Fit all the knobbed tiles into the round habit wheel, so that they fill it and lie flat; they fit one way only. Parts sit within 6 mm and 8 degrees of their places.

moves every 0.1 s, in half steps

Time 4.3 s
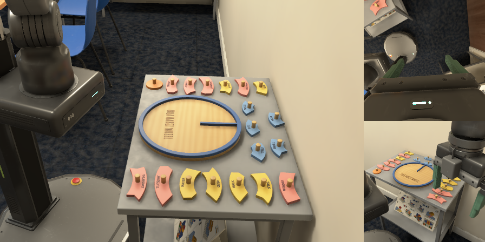C536 R410595380500600500466500406110e412493462

R501498502
R501504502
R501514502e500514500
R499528503e501530502
R500540504e501540502
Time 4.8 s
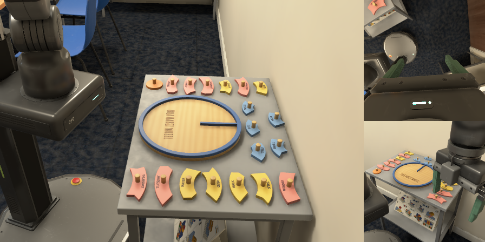C536 R410599380500600500466500406110e412497462

R502548504e501542497
R501548502e500542496
R500544500e501542497
R501540502e500542500
R501538502e501542502
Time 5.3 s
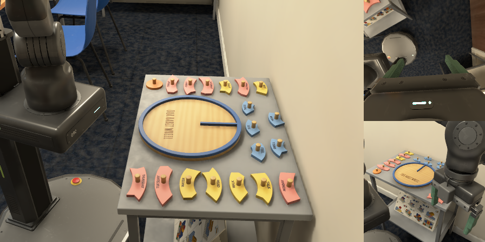C536 R410612380500600500466500406110e412508461

R501540502e500542500
R501540502e500542500
R501540502e500542500
R501538502e500542500
R501538502e500542500
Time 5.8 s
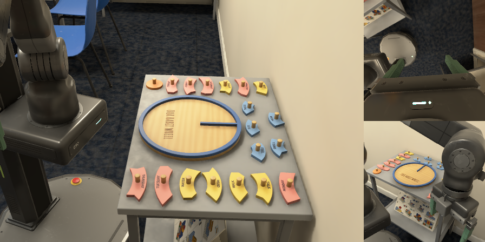C536 R410622380500600500466500406110e412519461

R501534502e499540503
R501524502e498534505
hold
R499500503
hold
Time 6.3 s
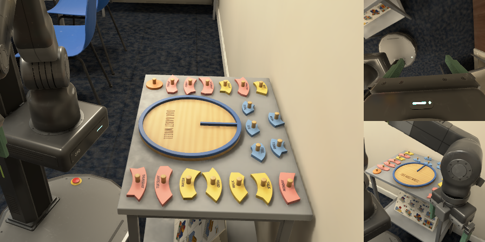C536 R410627380500600500466500406110e412526462

hold
hold
R505500502500500500479
R512500505500500500460
R529500508499498498460
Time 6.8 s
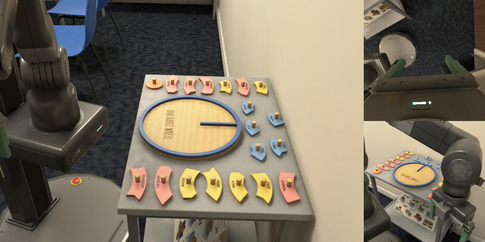C536 R412627380500600500466500406102e413526462

R548502512498498496460
R573504517497498495460
R590504520497498495460
R601504524496496493474
R606504526498496492500
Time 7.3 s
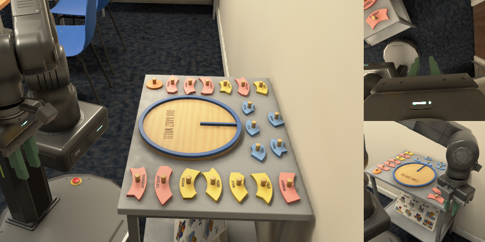C536 R434628385505600498469500405025e417525466

R608504525498496492500
R608504525498496492500
R608506525497496490500
R608504525497496490500
R608504525498496492500
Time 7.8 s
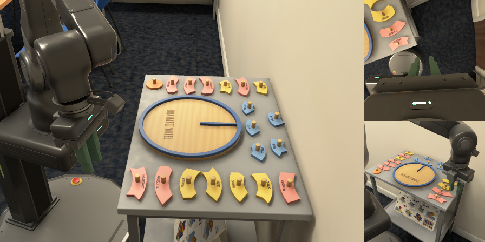C536 R463630392512599496472500404025e423525468

R608504525498496492500
R604506525498496492500
R596504524498496492500
R580502518498498492500
R560502513497498495500
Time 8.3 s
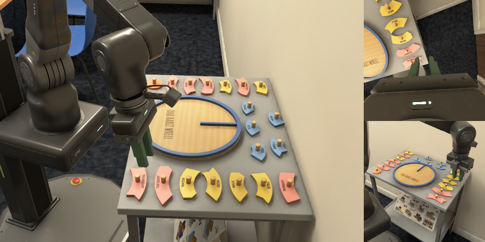C536 R486631397517598496475500403025e432527467

R535500507498498496500
R515500504
R504500503
hold
R499498503
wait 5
R497498504
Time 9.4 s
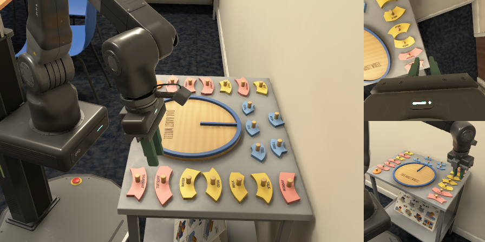C536 R491631398519598495476500403025e434528467

hold
hold
hold
R505500502
R513502505
R534510510
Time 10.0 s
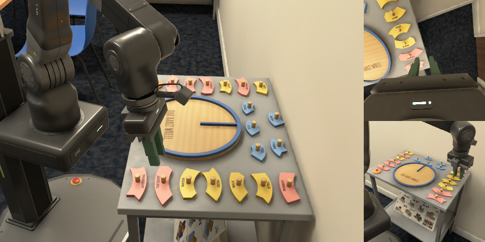C536 R492632399519598495476500403025e434528467

R556516515500498500500
R583524519500496500500
R603530523499496498500
R613534525499496498500
R613532527500496500500
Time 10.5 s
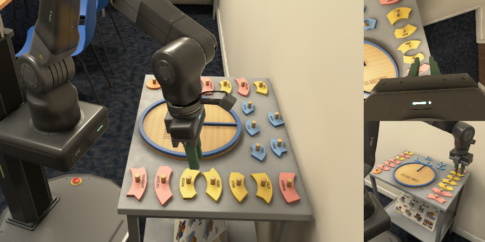C536 R515639404519598496479500402025e449534464

R614532528500496500500
R614534528499496498500
R613534527501496497500
R613532527501496497500
R613532527499496498500
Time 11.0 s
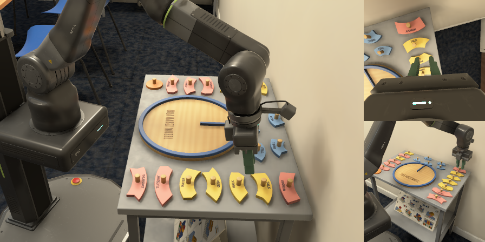C536 R546648411519598497482500402025e470547462

R611532526499496498500
R596528522499496498500
R576522518
R550520511499498498500
R525522506
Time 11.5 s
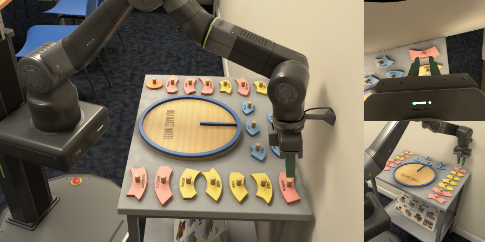C536 R569655417519598497485499401025e486561463

R508520503
R501516502
R498510501
R500504500
hold
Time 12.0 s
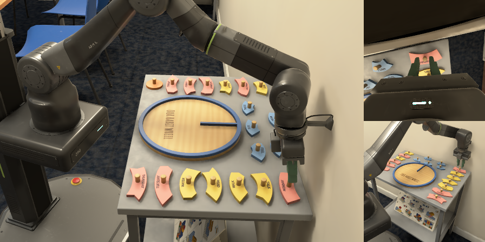C536 R571660417519598497485499401025e487563463

R498498501
hold
hold
R499514498
R499530498
R497532499
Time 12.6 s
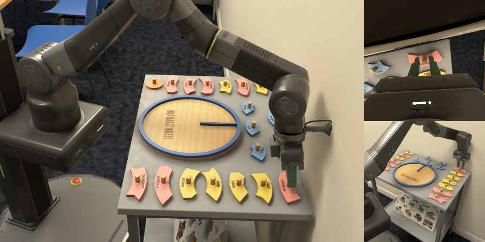C536 R571664417519598497485499401025e488565462

R498520501500500500483
R498510501
hold
hold
hold
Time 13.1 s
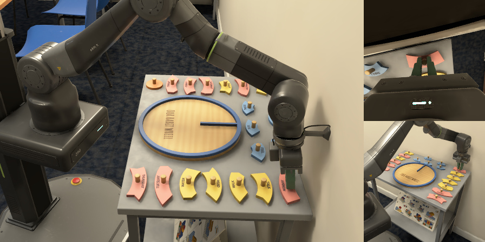C536 R571666417519598497485499401013e489566462

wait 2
R498496501
R498492501500500500504
R498480501
R498466501
R498452501
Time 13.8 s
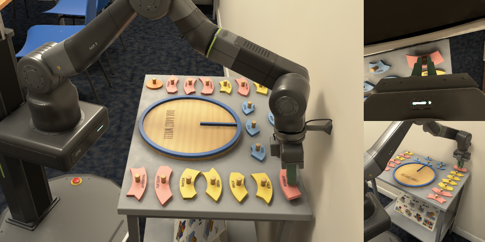C536 R571661417519598497485499401013e488564462

R498446501500498500500
R496456506500492500500
R490476512500482500500
R484490521500466500500
R476496532502450499500
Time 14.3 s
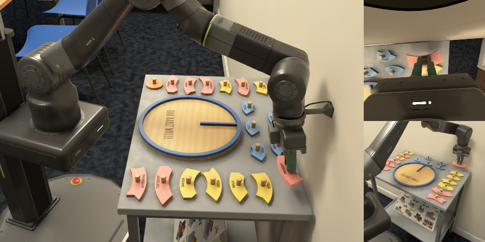C536 R569654419520598499500499400013e484559464

R468498545502432499500
R463496552500420500500
R459498558500412500500
R458498559500408500500
R457500557501408502500
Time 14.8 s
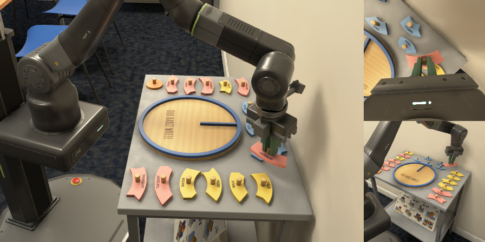C536 R558654434514598514574499432013e479553467

R455498558501408502500
R457498557500408500500
R457498557500408500500
R455498558500408500500
R456498555500408500500
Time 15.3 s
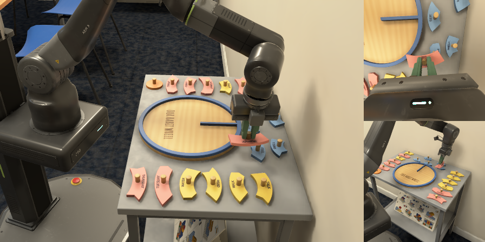C536 R548654448500598520600500503013e476549473

R456498555500408500500
R458500554501410502500
R461498548500418500500
R465498542500428500500
R474498533500446500500
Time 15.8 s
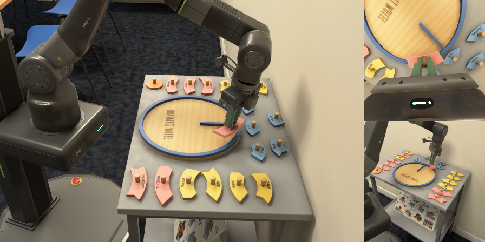C536 R537654461486598513568500573013e473545481

R482500522500464500500
R490512512500480500500
R494524505502490499500
R496528502
R497522499500500500500
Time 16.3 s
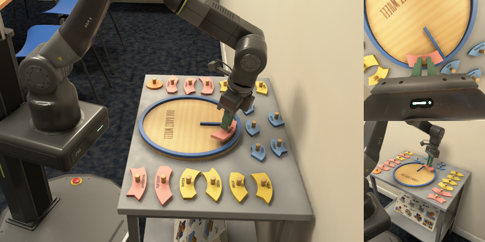C536 R535659464483598511553499585013e474545483

hold
R498502501
hold
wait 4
R499498498
hold
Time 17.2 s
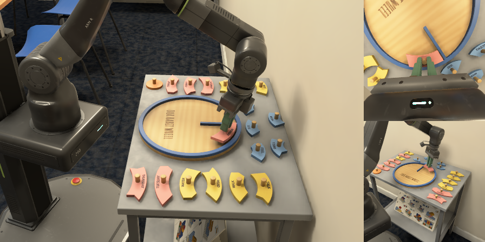C536 R535659464483598511554500584013e475546483

hold
hold
R500498500502498495500
R500496500502498490500
R499496498
R497500499501500497500
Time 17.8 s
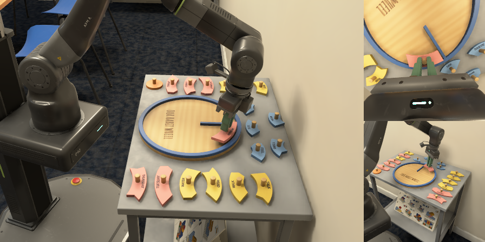C536 R535659464487599512553497585013e473545483

R500506500
R500510500
R503512501500496500500
R504510503500494500500
R503506501
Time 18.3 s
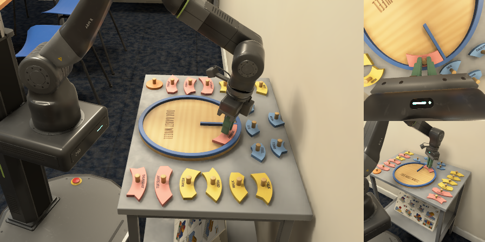C536 R536662465487598512551496586012e475546483

hold
hold
R498498501
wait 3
R497498499500500500513
hold
hold
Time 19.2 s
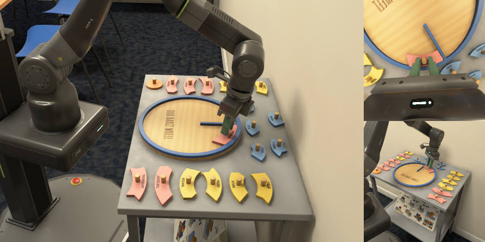C536 R536662464487598512551496586025e475546483

hold
R500496500
R500484500
R497474499499502498500
R494468496499506498500
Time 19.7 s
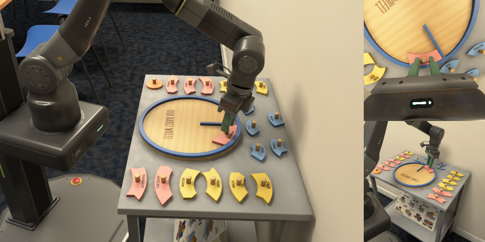C536 R536658464488599511552496586025e474545483

R487470487499516498500
R472482469499534498500
R454494451496554497500
R441498435494572496500
R432498426492584497500
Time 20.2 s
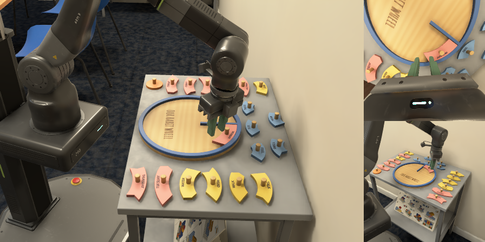C536 R525655452496599512585497553025e465539479

R427498424493588499500
R427500424491588500500
R429500424489588501500
R429498424490588503500
R427498424493588504500
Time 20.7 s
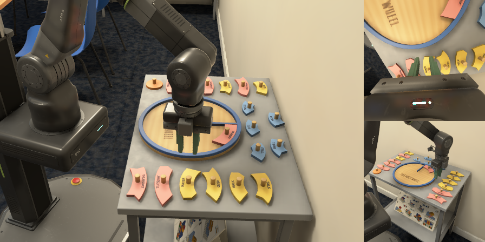C536 R506655431503600505596499474025e453534472

R429500428494584505500
R438498437494574505500
R451502451494558505500
R470510470497536504500
R485518487499518503500
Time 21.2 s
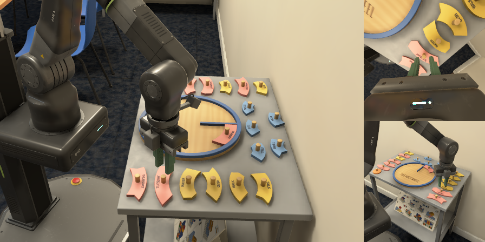C536 R494657418501600500570500428025e448533466

R494520496
R498518501
hold
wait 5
R499500503
hold
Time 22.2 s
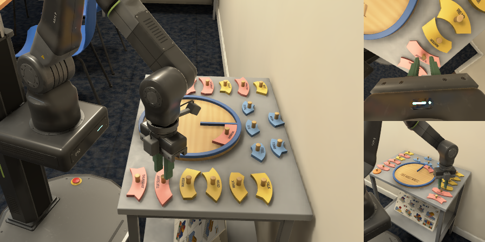C536 R494660418500600500569500427025e450534465

hold
hold
R499514503
R499530503
R499532503
R499522503500500500483
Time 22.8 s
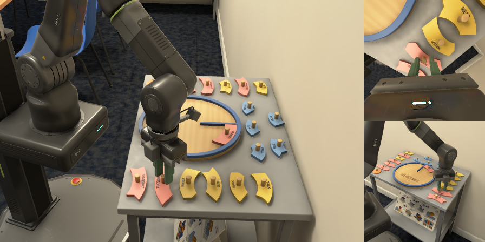C536 R494665418500600500569500427025e453536463

hold
R498502501
hold
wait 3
R498498501
R498494501
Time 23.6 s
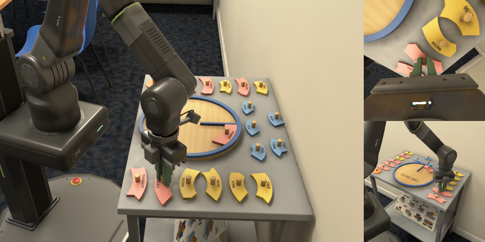C536 R494667418500600500569500427013e454537462

R498480501
R499466503
R499454503
R500448504500496500500
R505458511500484500500
